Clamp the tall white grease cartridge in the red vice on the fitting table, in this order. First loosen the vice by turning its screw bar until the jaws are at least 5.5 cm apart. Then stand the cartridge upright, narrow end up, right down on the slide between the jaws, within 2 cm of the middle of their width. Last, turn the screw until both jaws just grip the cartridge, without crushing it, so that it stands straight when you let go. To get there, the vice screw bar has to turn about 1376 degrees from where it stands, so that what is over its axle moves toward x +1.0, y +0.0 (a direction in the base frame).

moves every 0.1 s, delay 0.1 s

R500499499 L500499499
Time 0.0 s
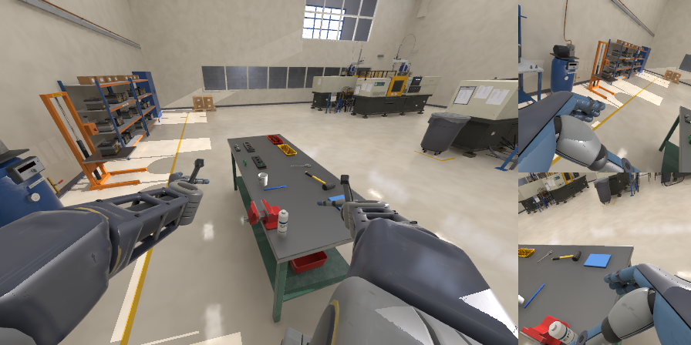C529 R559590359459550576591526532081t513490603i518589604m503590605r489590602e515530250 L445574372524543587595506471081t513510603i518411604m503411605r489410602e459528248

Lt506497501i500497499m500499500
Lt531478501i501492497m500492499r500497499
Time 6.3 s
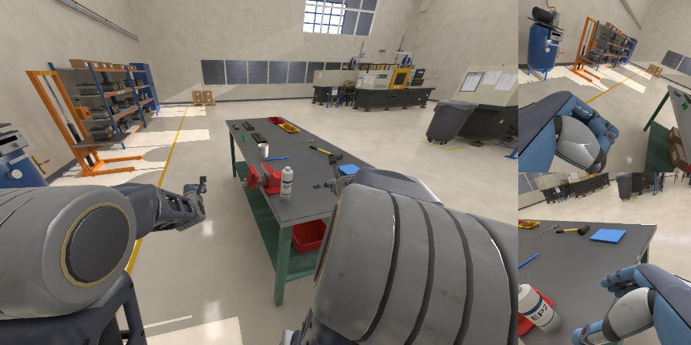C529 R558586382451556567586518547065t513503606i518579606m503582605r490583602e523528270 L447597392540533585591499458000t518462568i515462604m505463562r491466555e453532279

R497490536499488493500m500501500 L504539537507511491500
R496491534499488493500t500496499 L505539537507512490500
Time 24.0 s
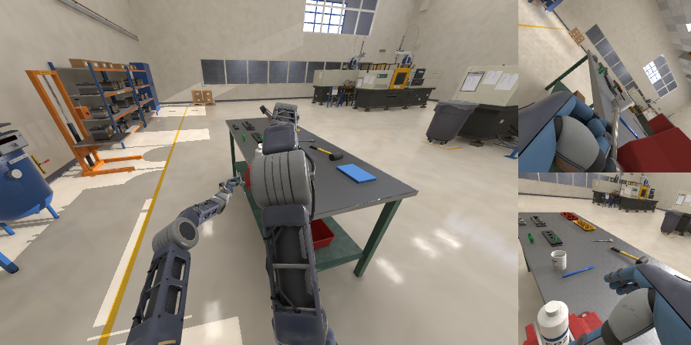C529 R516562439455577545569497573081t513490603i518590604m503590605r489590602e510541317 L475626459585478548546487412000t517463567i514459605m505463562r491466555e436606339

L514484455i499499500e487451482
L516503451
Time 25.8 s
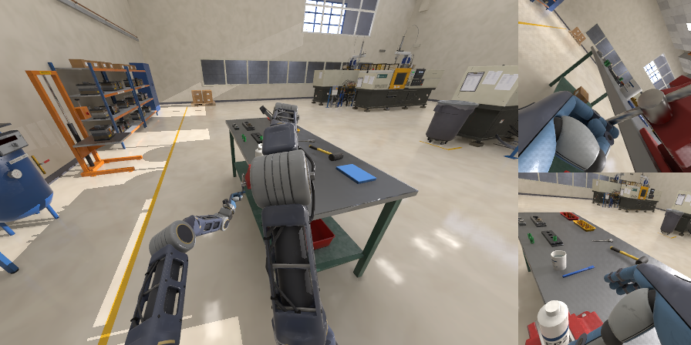C529 R516562439455577545569497573081t513490603i518590604m503590605r489590602e510541317 L479647450585478548547487412000t518463568i515462604m505463562r491466555e434611339

Li498493502
L500498502i499495502
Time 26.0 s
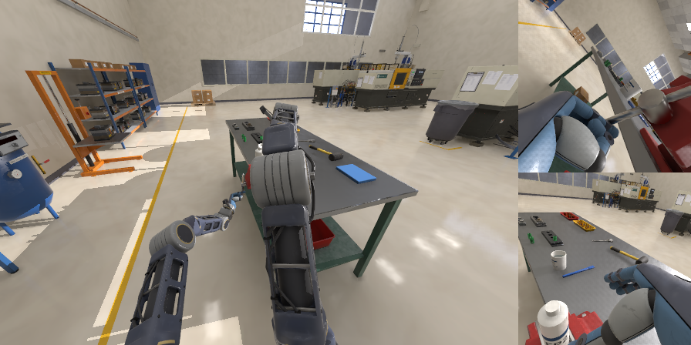C529 R516562439455577545569497573081t513490603i518590604m503590605r489590602e510541317 L479647450585478548547487412000t518463568i515461604m505463562r491466555e434611339

L499498504i498492502
L499497505i499497501
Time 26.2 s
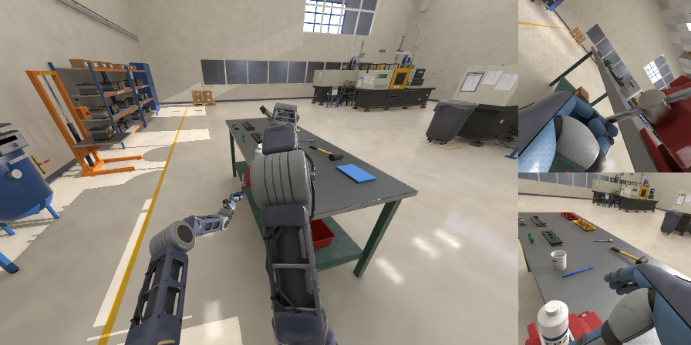C529 R516562439455577545569497573081t513490603i518590604m503590605r489590602e510541317 L479647450585478548547487412000t518463568i514459605m505463562r491466555e434611340

L499497504
L499497504i500500499
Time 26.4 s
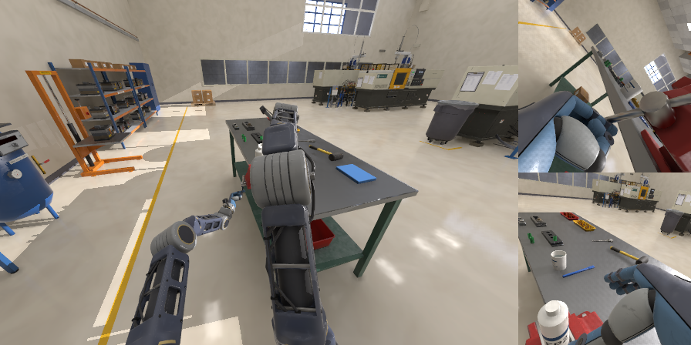C529 R516562439455577545569497573081t513490603i518590604m503590605r489590602e510541317 L478646451585478548547487412000t518463568i514457605m505463562r491466555e435612340

L499497504i500502499
L499496504i500502499
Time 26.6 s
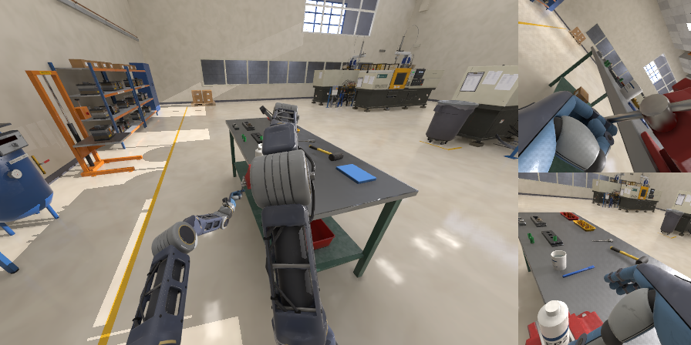C529 R516562439455577545569497573081t513490603i518590604m503590605r489590602e510541317 L478646452585478548547487412000t518463568i514458605m505463562r491466555e435613340

L500496504i500501500
L500496504i500502500
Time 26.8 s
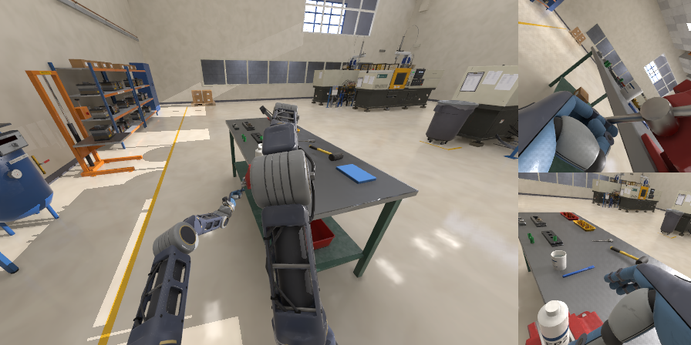C529 R516562439455577545569497573081t513490603i518590604m503590605r489590602e510541317 L478646453585478548547487412000t518463568i515460604m505463562r491466555e436613340

L499495504i499499501
L499494504i500501500
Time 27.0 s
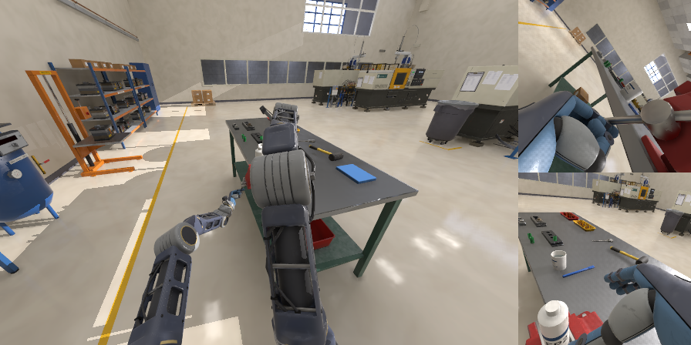C529 R516562439455577545569497573081t513490603i518590604m503590605r489590602e510541317 L478645454585478548547487412000t518463568i515462603m505463562r491466555e437614340

L499494504i500502499
Li500501499
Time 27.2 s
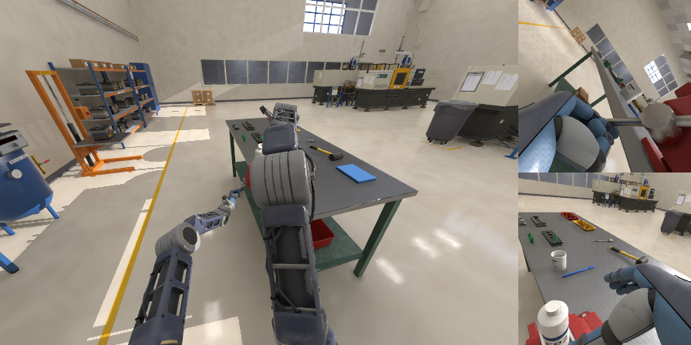C529 R516562439455577545569497573081t513490603i518590604m503590605r489590602e510541317 L478645455585478548547487412000t518463568i515463604m505463562r491466555e437614340

L501499497
hold
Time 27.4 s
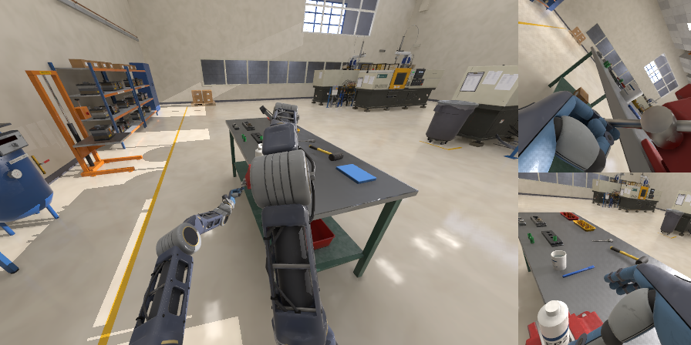C529 R516562439455577545569497573081t513490603i518590604m503590605r489590602e510541317 L477644456585478548547487412000t518463568i516466602m505463562r491466555e438615340

hold
Li499497502
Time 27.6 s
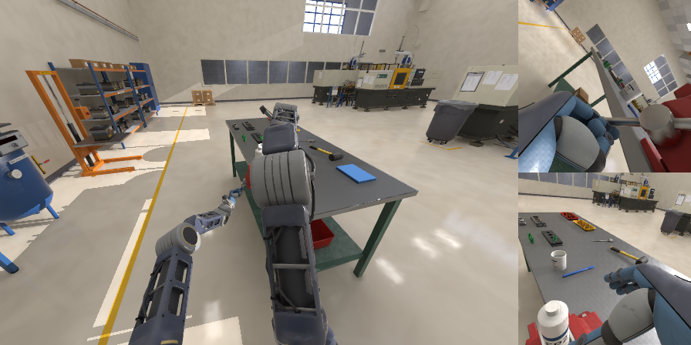C529 R516562439455577545569497573081t513490603i518590604m503590605r489590602e510541317 L478645455585478548547487412000t518463568i515464602m505463562r491466555e437614340

Li499496502
hold
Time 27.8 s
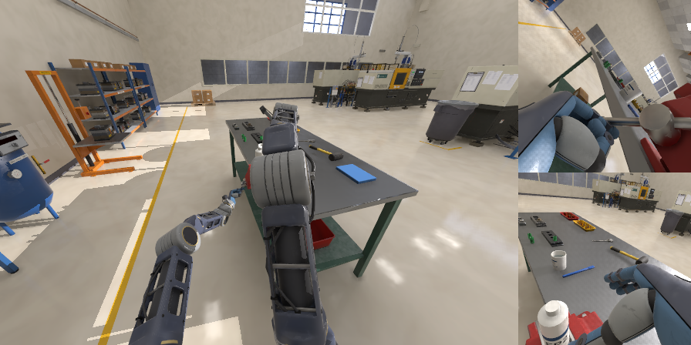C529 R516562439455577545569497573081t513490603i518590604m503590605r489590602e510541317 L478645455585478548547487412000t518463568i515462604m505463562r491466555e437614340

hold
hold
L497500496
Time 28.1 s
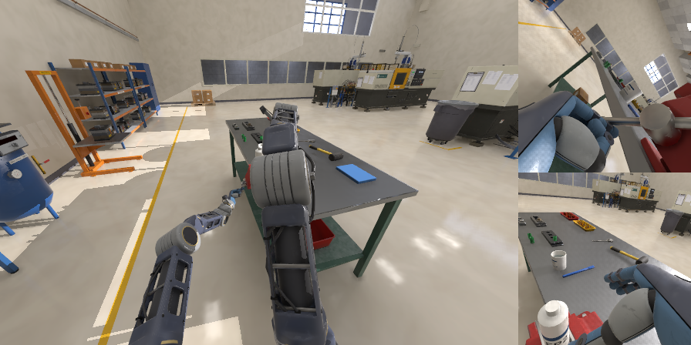C529 R516562439455577545569497573081t513490603i518590604m503590605r489590602e510541317 L478645455585478548547487412000t518463568i515461604m505463562r491466555e437614340

L493501493
L485501490
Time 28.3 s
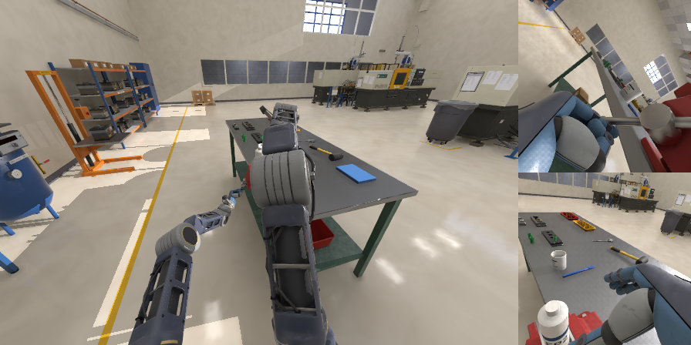C529 R516562439455577545569497573081t513490603i518590604m503590605r489590602e510541317 L477645455585478548547487412000t518463567i515461604m505463562r491466555e437614340

L477500489
L466499488
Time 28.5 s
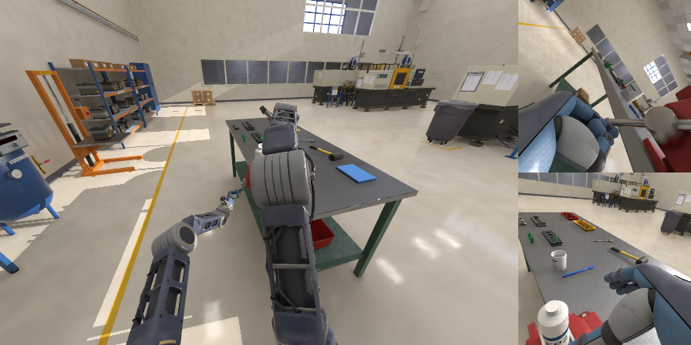C529 R516562439455577545569497573081t513490603i518590604m503590605r489590602e510541317 L474645453585478548547487412000t518463567i515461604m505463562r491466555e434613339

L462499487
L465499488
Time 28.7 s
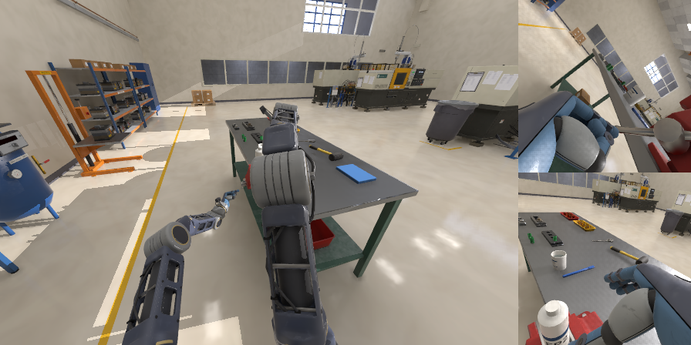C529 R516562439455577545569497573081t513490603i518590604m503590605r489590602e510541317 L468645451585478548547487413000t518463567i515461604m505463562r491466555e429611338

L472499491
L479498493
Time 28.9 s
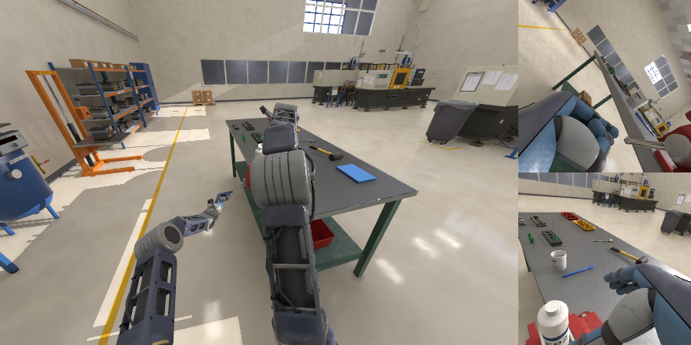C529 R516562439455577545569497573081t513490603i518590604m503590605r489590602e510541317 L460646448585478548547487412000t518463567i515461604m505463562r491466555e425610336

L486498495
L493499497
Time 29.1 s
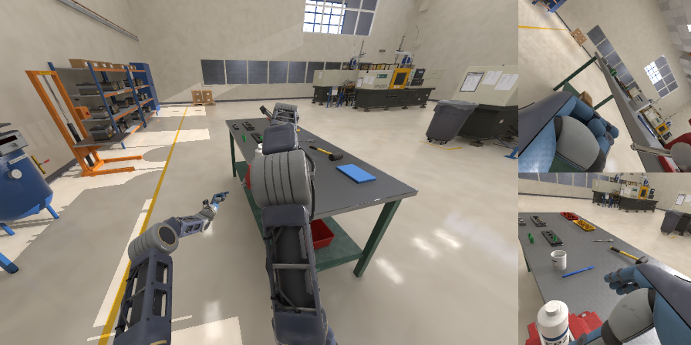C529 R516562439455577545569497573081t513490603i518590604m503590605r489590602e510541317 L455646447585478548547487412000t518463567i515461604m505463562r491466555e422609335

hold
L500499499
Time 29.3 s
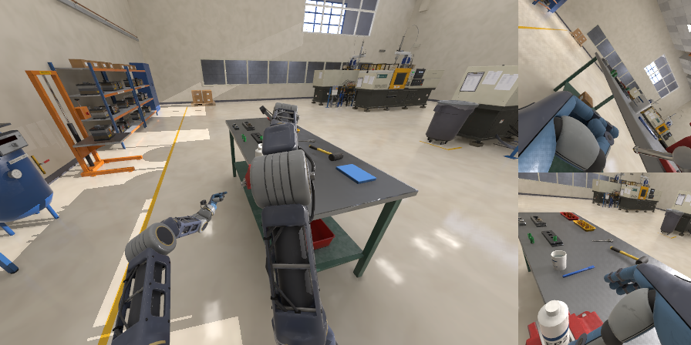C529 R516562439455577545569497573081t513490603i518590604m503590605r489590602e510541317 L453645447585478548547487412000t518463567i515461604m505463562r491466555e421609335

hold
hold
hold
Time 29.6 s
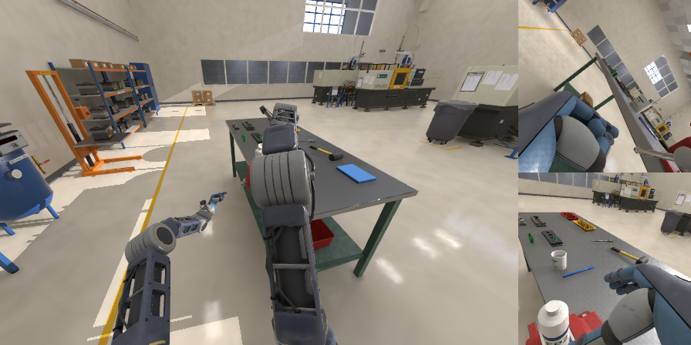C529 R516562439455577545569497573081t513490603i518590604m503590605r489590602e510541317 L453646447585478548547487412000t518463567i515461604m505463562r491466555e421609335

hold
L501498500
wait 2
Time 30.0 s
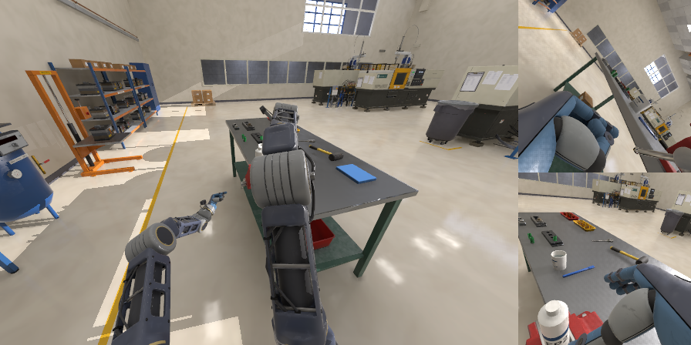C529 R516562439455577545569497573081t513490603i518590604m503590605r489590602e510541317 L453645447585478548547487412000t518463567i515461604m505463562r491466555e421609335

hold
hold
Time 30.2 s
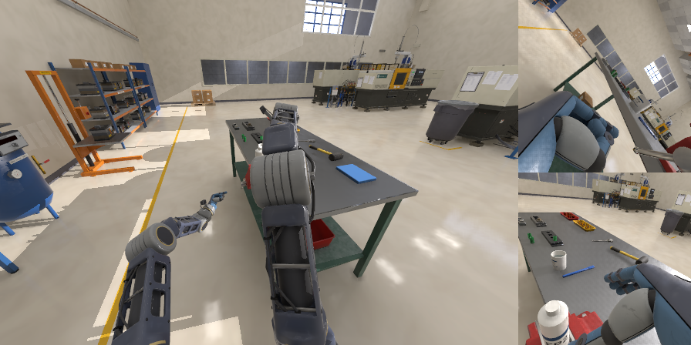C529 R516562439455577545569497573081t513490603i518590604m503590605r489590602e510541317 L453645447585478548546487412000t518463567i515461604m505463562r491466555e421609335

hold
hold
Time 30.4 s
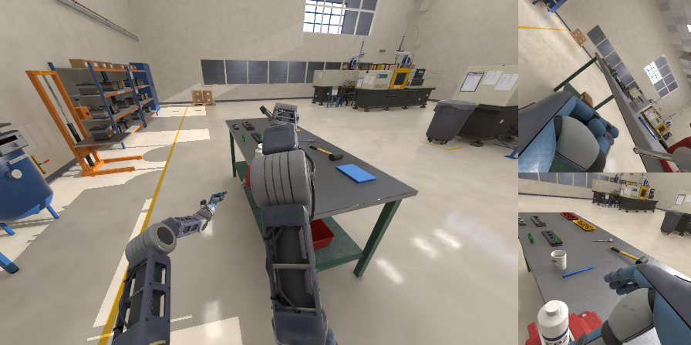C529 R516562439455577545569497573081t513490603i518590604m503590605r489590602e510541317 L453645447585478548547487412000t518463567i515461604m505463562r491466555e421609335

hold
hold
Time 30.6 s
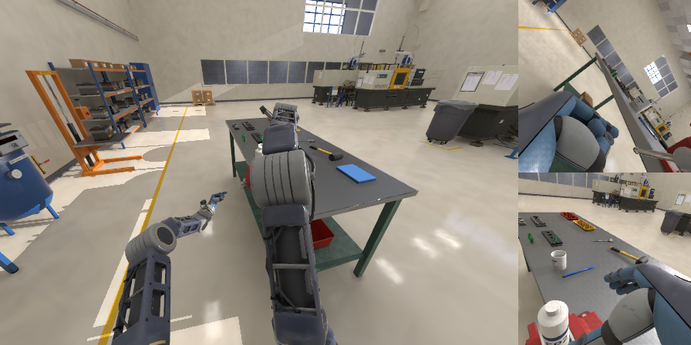C529 R516562439455577545569497573081t513490603i518590604m503590605r489590602e510541317 L453645447585478548547487412000t518463567i515461604m505463562r491466555e421609335

hold
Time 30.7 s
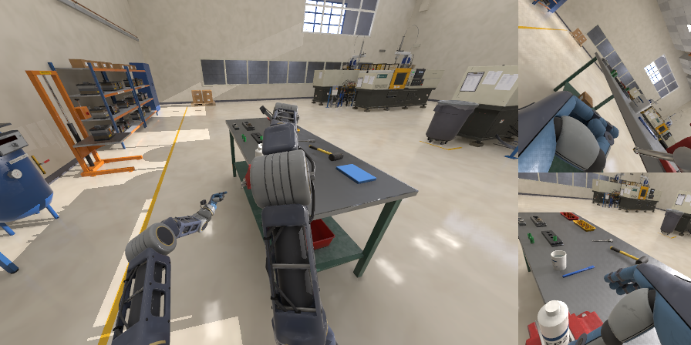C529 R516562439455577545569497573081t513490603i518590604m503590605r489590602e510541317 L453645447585478548547487412000t518463567i515461604m505463562r491466555e421609335

hold
hold
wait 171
done
